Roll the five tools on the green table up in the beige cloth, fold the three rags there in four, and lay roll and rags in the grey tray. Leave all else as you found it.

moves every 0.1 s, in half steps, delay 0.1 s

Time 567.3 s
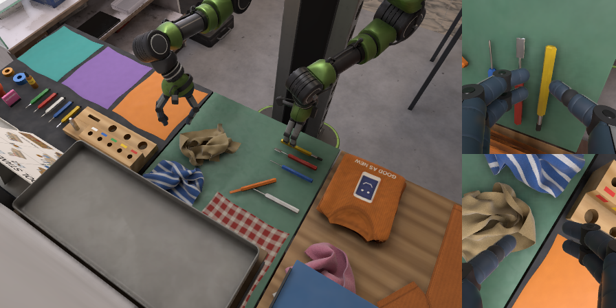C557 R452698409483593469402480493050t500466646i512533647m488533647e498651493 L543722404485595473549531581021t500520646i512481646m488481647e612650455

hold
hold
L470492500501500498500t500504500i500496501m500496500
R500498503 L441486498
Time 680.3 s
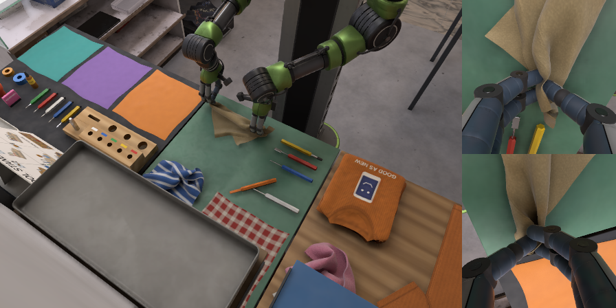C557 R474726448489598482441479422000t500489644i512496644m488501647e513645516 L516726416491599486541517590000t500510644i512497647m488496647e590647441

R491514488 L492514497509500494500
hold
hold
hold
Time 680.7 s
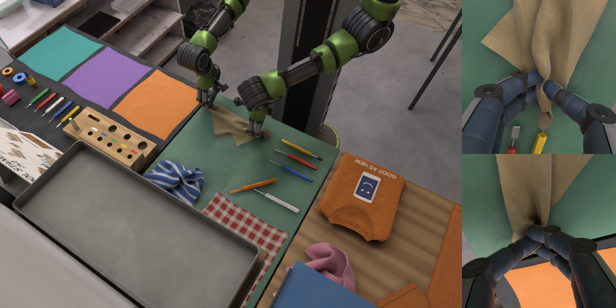C557 R473728447491599486440483421000t500489644i512496644m488501647e510646512 L515728415494599490541512591000t500510644i512497647m488496647e586647439

hold
hold
hold
L501502498
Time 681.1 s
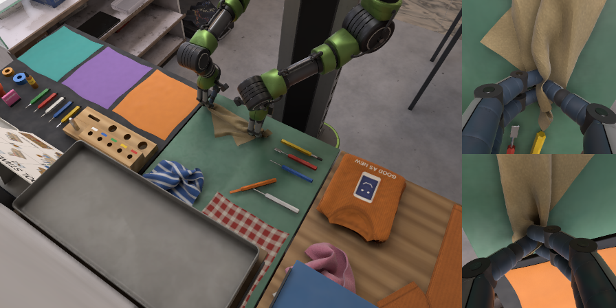C557 R473728447491599485440483421000t500489644i512496644m488501647e510646512 L515728415494599490541512590000t500510644i512497647m488496647e586647439

R500500500 L500502500
hold
hold
hold
hold
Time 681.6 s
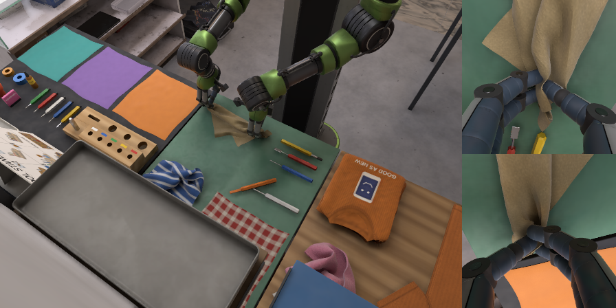C557 R473728447491599485440483421000t500489644i512496644m488501647e510646512 L515728415494599490541512590000t500510644i512497647m488496647e586646439

Rt500511495m500489494 Lm500511495
Rt500504498i500502500m500498497 Lt500495497i500503497m500503497
R500500503t500491501i500519502m500514500 Lt500508501i500487500m500487500
Rt500482502i500529502m500524500 Lt500518501i500477500m500477500
Rt500480502m500526500 Lt500520502i500475500m500476500
R502500501t500487501i500520501m500517500 Lt500518501i500483500m500484500
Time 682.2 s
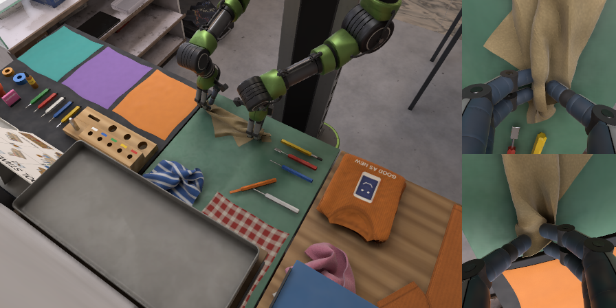C557 R473728447491599485440483421027t500476645i512518646m488520647e510646512 L515728415494599490541512590027t500523645i512479646m488479646e586646439

Rt500495500i500510500 Lt500512500i500492500m500493500
Lt500509500i500498500
hold
Lt500503501
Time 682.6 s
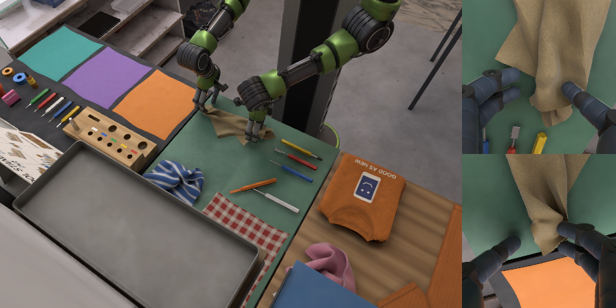C557 R473728447491599485440483421040t500471645i512528646m488528646e510646512 L515728415494599490541512591045t500534645i512472646m488472646e586646439

Rt500499501 Lt500500501
Lt500499501
Lt500498501
Lt500498501
Lt500497500
Lt500497500
Rt500498500
Lt500498500
Lt500498500
R502498501 L503500500497500500500
R502486501495500504500 L503488500493500502500
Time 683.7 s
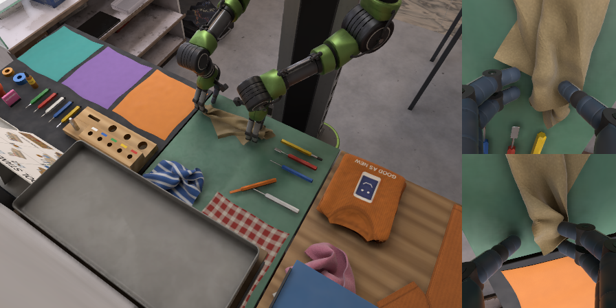C557 R473728447491599485440483421040t500471645i512528646m488528646e510646512 L515728415494599490541512591040t500529646i512472646m488472646e586646439

R503474502491500506500 L503476500491500506500
R503464502487500508500 L504466501490500507500
R505462504487500508500t500501500 L506462502488500506500
R503462502487500508500 L507462500488500506500t500501500
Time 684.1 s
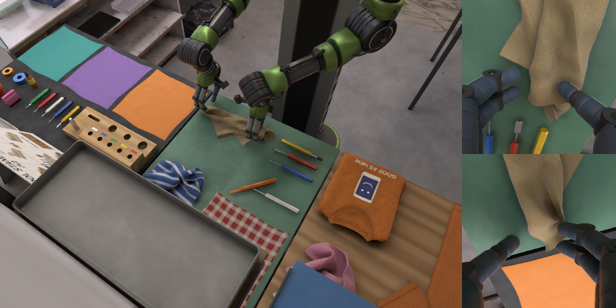C557 R473724447488597480441477423041t500470646i512528646m488528646e513645516 L515724415491599485540517590039t500528646i512472646m488472646e590647441

R502464501487500508500 L508462499488500506500
R504464498488500506500 L515464496491494508500
R509464492488500506500 L523464493491490508500
R520464483489500504500 L537464488493486510500
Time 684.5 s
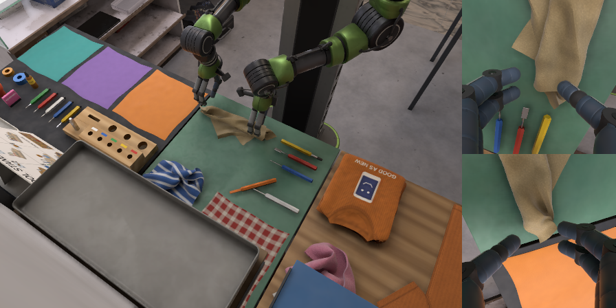C557 R473718447485595473442469425040t500471646i512528646m488528646e516644521 L516718414488597479538524589040t500529646i512472646m488472646e596647444

R531464473491500506500 L549464485493484510500
R541464463491500506500 L566466480496482509500
R548466453491500506500 L577466475496482509500
R554466445491500506500 L590466470494484508500
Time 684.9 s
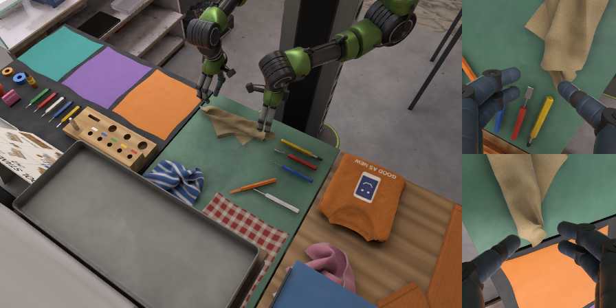C557 R478712441481593468443463426040t500471646i512528646m488528646e513643525 L525712411484595474528529591040t500529646i512472646m488472646e607647449

R560466438489500504500 L599466469494484508500
R566466432489500504500 L607466465493484510500
R568468434490500503500 L607470465494484508500
R549478452493500502500 L577478475
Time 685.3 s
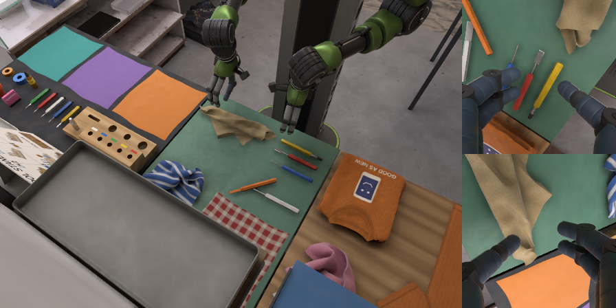C557 R488706430478590463444457429040t500471646i512528646m488528646e506644523 L542706405482593470517533593040t500529646i512472646m488472646e618644461

R525488477 L540490487496494502500
hold
hold
hold
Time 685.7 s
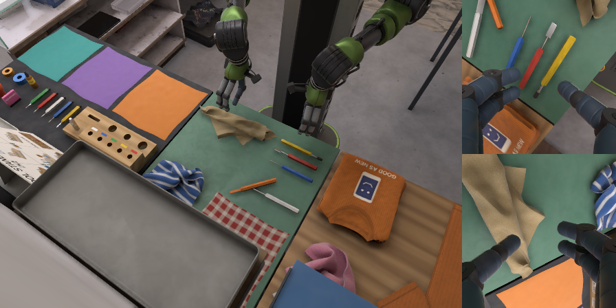C557 R493704426477589461445455430040t500471646i512528646m488528646e504645521 L549704403481593467513536593040t500529646i512472646m488472646e619643465

hold
hold
R516506482503500500500 L520494493502494501500
R529514462504500498500 L542490484504486505500
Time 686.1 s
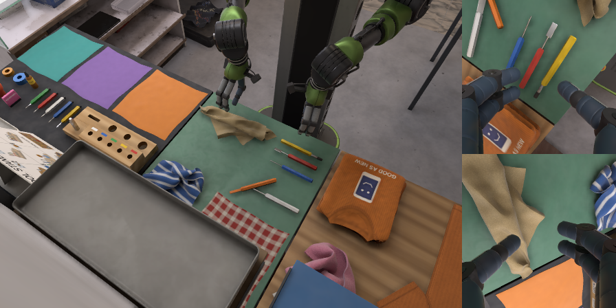C557 R493704425477589461445455430040t500471646i512528646m488528646e504645521 L550704402481593467512536593040t500529646i512472646m488472646e619643465

R542520444505500496500 L557486478505480506500
R545520441506500495500 L559486475504480508500
R545520441506500495500 L559484475502480507500
R544520443506500495500 L561486476502480507500
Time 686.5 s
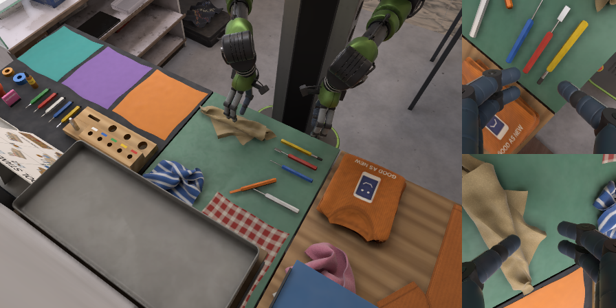C557 R501708415479591464444459428040t500471646i512528646m488528646e502647509 L560701398481593468500533594040t500529646i512472646m488472646e616642473

R542520444505498496500 L561484476504480505500
R541518449505498496500 L559486479504480505500
R528512463 L541490486
R516506482
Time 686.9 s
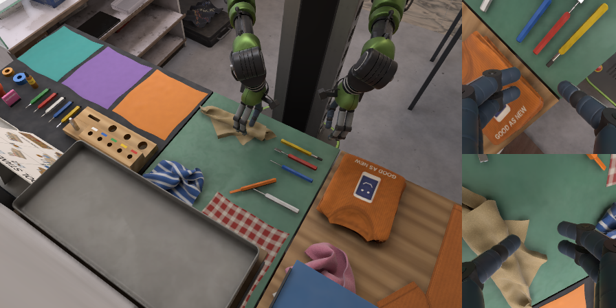C557 R508711406481593467443462427040t500471646i512528646m488528646e502647497 L570699394481593467488531594040t500529646i512472646m488472646e609641478

L506498499500498500500
hold
hold
hold
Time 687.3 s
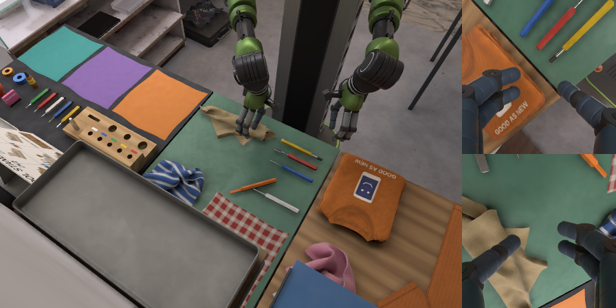C557 R508711406481593467443463427040t500471646i512528646m488528646e502647497 L570699394481593467487531594040t500529646i512472646m488472646e609641478

hold
hold
R499498502
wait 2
R486504509504490501500t500499500i500501500m500501500
R471510515509480502500
R458514519512472504500
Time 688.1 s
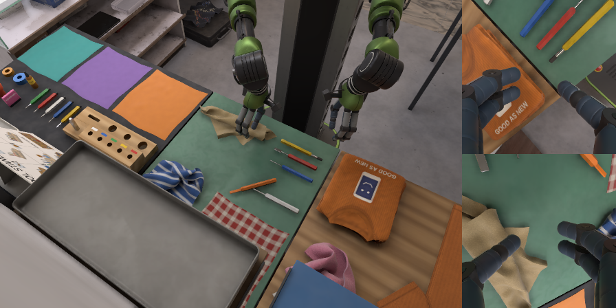C557 R507711406482593468445463425041t500471646i512528646m488529646e502647497 L570699394481593467487531594040t500529646i512472646m488472646e609641478

R457516520512470504500
R458516519512470504500
R461516518512470504500
R465516516511470506500
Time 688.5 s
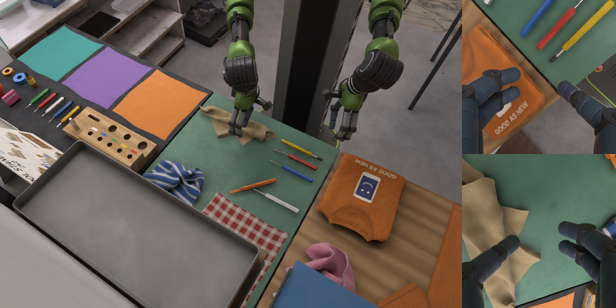C557 R501714409485595471459468415042t500470646i512529646m488529646e502647496 L570699394481593467488531594040t500529646i512472646m488472646e609641478

R468516516511472506500
R471516515511472506500
R471516515511470506500
R474516515512470504500
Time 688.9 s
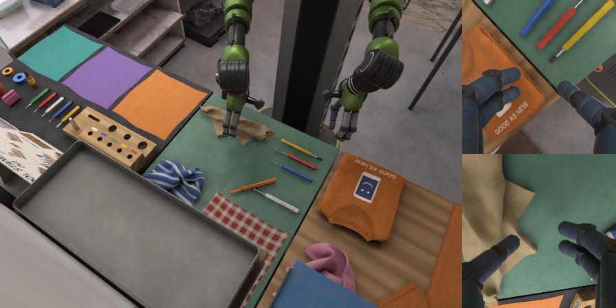C557 R494717412488596476477473406042t500470646i512529646m488529646e502647494 L570699394481593467488531594040t500529646i512472646m488472646e609641478

R478516513512470504500
R479516511512470504500
R482516511511472506500
R483518510510476503500
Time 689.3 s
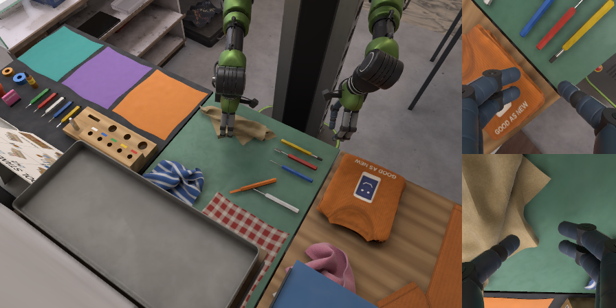C557 R490720414490598480496480402042t500470646i512529646m488529646e501647492 L570699394481593467488531594040t500529646i512472646m488472646e609641478

R484518511510480500500
R487518510511484498500
R489518512512484497500
R493518510512484497500
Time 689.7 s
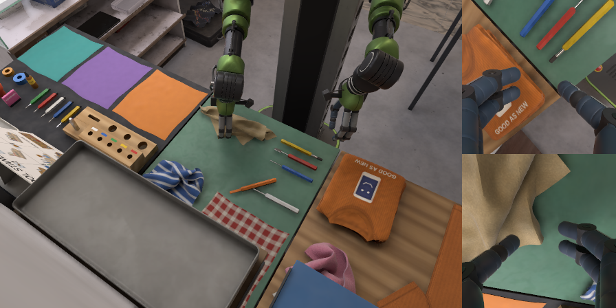C557 R487724416492599486508486401042t500470646i512529646m488529646e501647490 L570699394481593467488531594040t500529646i512472646m488472646e609641478

R494518508511486496500
R498516506507490498500
R499514504506496499500
R500514503
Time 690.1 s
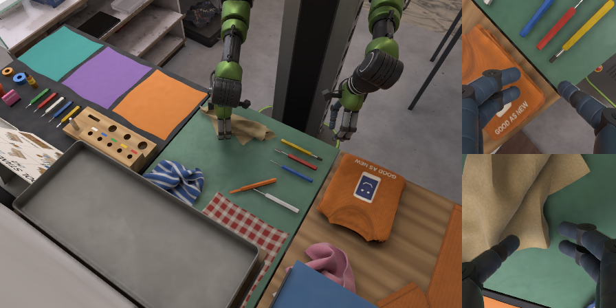C557 R486727417495599491515492401042t500470646i512529646m488529646e501647488 L570699394481593467488531594040t500529646i512472646m488472646e609641478

R500512503504500498500
R500512503
R500510503502500497500
hold
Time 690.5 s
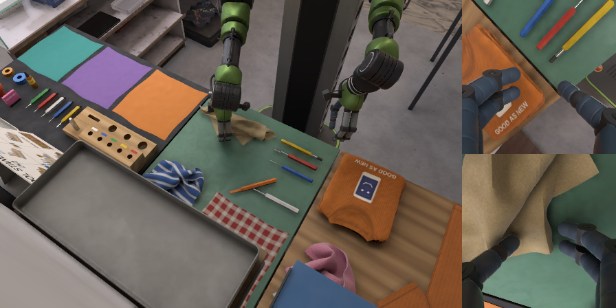C557 R486729417496600493515494401042t500470645i512529646m488529646e500647485 L570699394481593467488531594040t500529646i512472646m488472646e609641478

hold
R500506503500500500500
hold
hold
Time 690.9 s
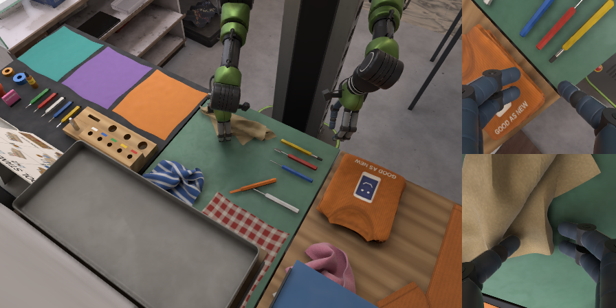C557 R486729418496600494515495401041t500471645i512529646m488529646e500646485 L570699394481593467488531594040t500529646i512472646m488472646e609641478

Rt500503501i500496500m500496500
Rt500504500m500495500
Ri500496500
Rt500504500i500496500m500495500
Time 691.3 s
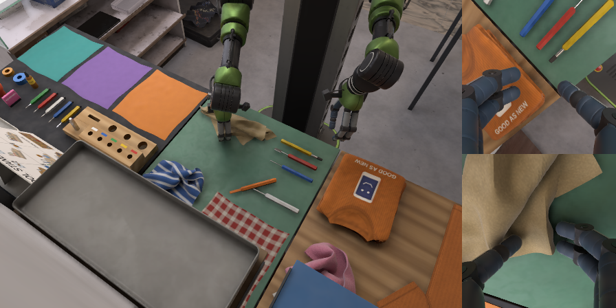C557 R486729418496600495515496401035t500474645i512526646m488525646e500646485 L570699394481593467487531594040t500529646i512472646m488472646e609641478

Rt500504500i500496500m500496500
Rt500503501i500496500m500496500
Rt500503501i500496500m500496500
R500504500t500503501i500496500m500496500
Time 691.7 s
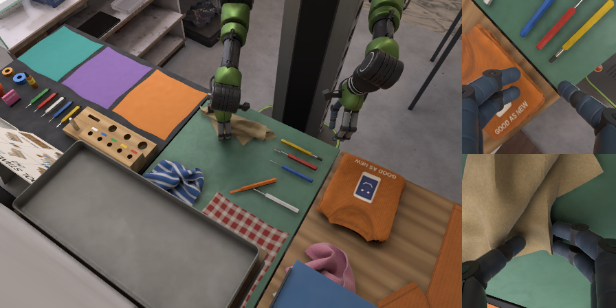C557 R486729418496600495515496401026t500478645i512521646m488521646e500646485 L570699394481593467487531594040t500529646i512472646m488472646e609641478

Rt500504500i500496500m500496500
Rt500504500i500496500m500496500
Rt500504500i500496500m500496500
Rt500503501i500496500m500496500
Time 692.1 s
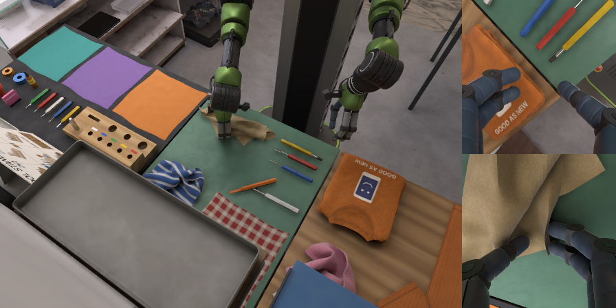C557 R486729418496600495515495401017t500482645i512517646m488516646e500647485 L570699394481593467487531594040t500529646i512472646m488472646e609641478

Rt500503501i500496500m500496500
Rt500503501i500496500m500496500
Rt500503501i500496500m500495500
Rt500503500i500496500m500495500
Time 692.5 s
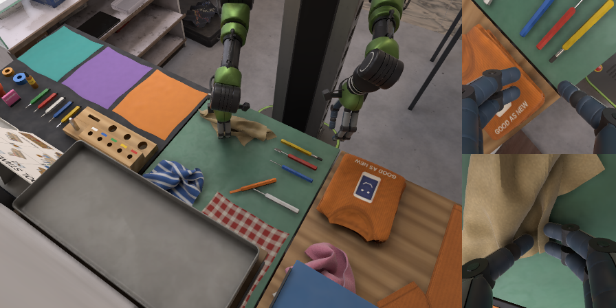C557 R486729418496600495515495401008t500487645i512512646m488512646e500647485 L570699394481593467487531594040t500529646i512472646m488472646e609641478

Rt500503500i500496500m500495500
Rt500503501i500495500m500495500
Rt500503501i500495500m500495500
Rt500503501i500495500m500495500
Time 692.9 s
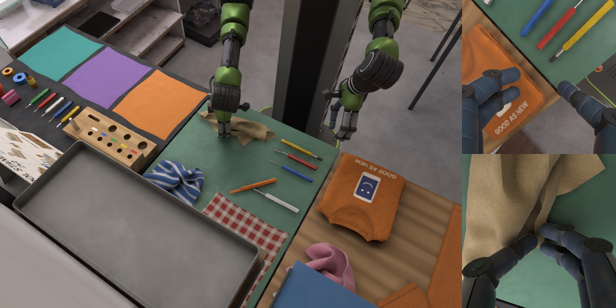C557 R486729418496600494515495401000t500491645i512509647m488507647e500647485 L570699394481593467487531594040t500529646i512472646m488472646e609641478

Rt500504501i500495500m500495500
Rt500504500i500495500m500494499
Rt500501500i500495500m500495499
Rt500504498i500497498m500494497
Rt500510495i500493496m500490495
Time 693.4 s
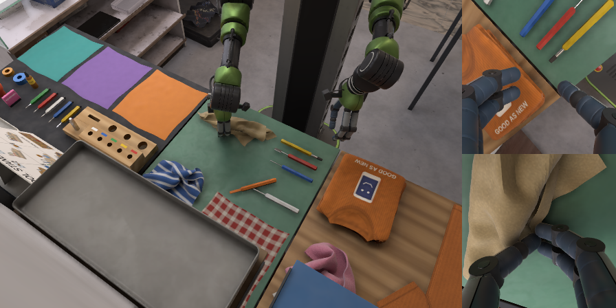C557 R486729417496600494515495401000t500493646i512504647m488504648e500647485 L570699394481593467487531594040t500529646i512472646m488472646e609641478

Rt500515492i500489494m500487493
Rt500516492i500488494m500486493
Ri500489495
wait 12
R499496502496502502500
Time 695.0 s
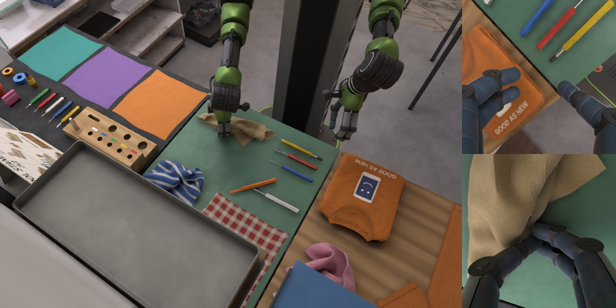C557 R486729417496600494515495401000t500494645i512502646m488504647e500647485 L570699394481593467487531594040t500529646i512472646m488472646e609641478

R496490499493506502500
R491484498489508504500
R488480496489510504500t500512494
R486480495489512504500
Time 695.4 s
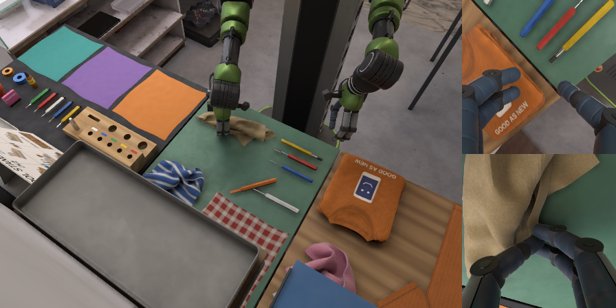C557 R485727417494599489512490401000t500497644i512502646m488501646e501647488 L570699394481593467488531594040t500529646i512472646m488472646e609641478

R483482492490516503500
R479484491492518501500
R474486491492518501500
R471488488492518501500t500506498i500496498m500496497
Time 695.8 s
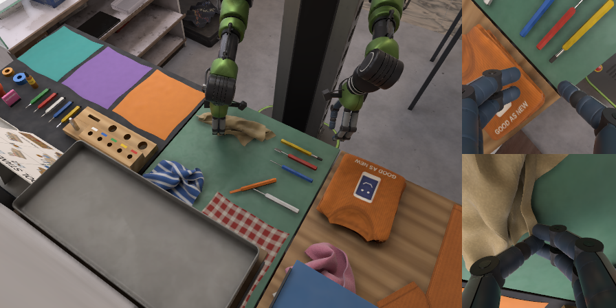C557 R482725415491598485502485401000t500497644i512502646m488501646e500647489 L570699394481593467488531594040t500529646i512472646m488472646e609641478

R470488487492518501500t500504499i500497499m500497498
R477492490t500501500i500499500m500500499
Rt500499500i500501500m500501500
hold
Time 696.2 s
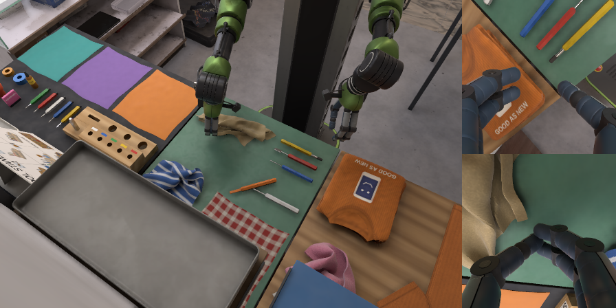C557 R477723413490598482494481402000t500496645i512503647m488504647e500647488 L570699394481593467488531594040t500529646i512472646m488472646e609641478

hold
Rt500501499i500499499m500498499
Rt500502499
Ri500498499
hold
R505498504502496501500t500496501i500504501m500504500
R510500507503492500500t500484501i500516501m500516500
R514500508504488501500t500477501i500523501m500519500
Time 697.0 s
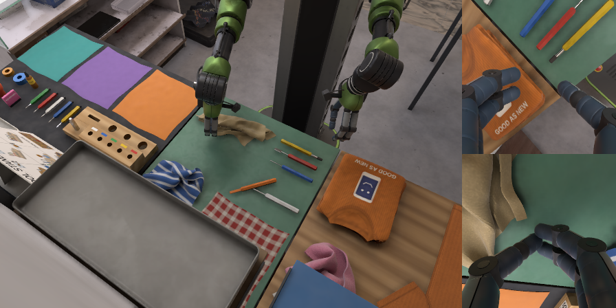C557 R478723413490598482495482402000t500494645i512505646m488505646e500647488 L570699394481593467488531594040t500529646i512472646m488472646e609641478

R516500509504486501500t500480500i500520500m500521500
R516500509504486501500t500488500i500513500
R516500509504486501500
R516500509504486501500m500503500
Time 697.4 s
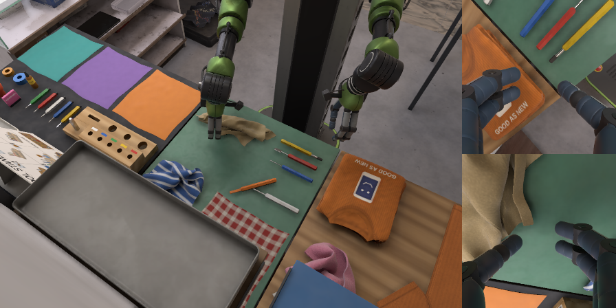C557 R480723415491598484504485401038t500472645i512527647m488527646e500647489 L570699394481593467488531594040t500529646i512472646m488472646e609641478

R515500506504486501500
R515500506506486499500
R515500506504486498500
R516500509503486500500
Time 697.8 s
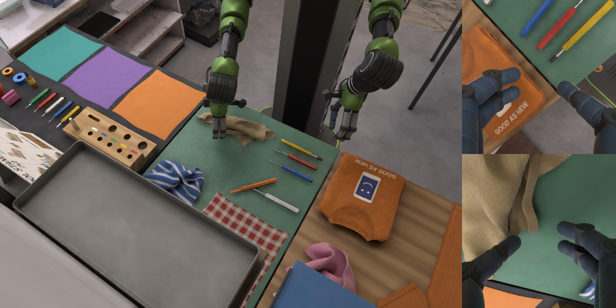C557 R483723416492599487513488402039t500471645i512528647m488528646e501647489 L570699394481593467488531594040t500529646i512472646m488472646e609641478

R516500509504486501500
hold
hold
R502500501500498500500
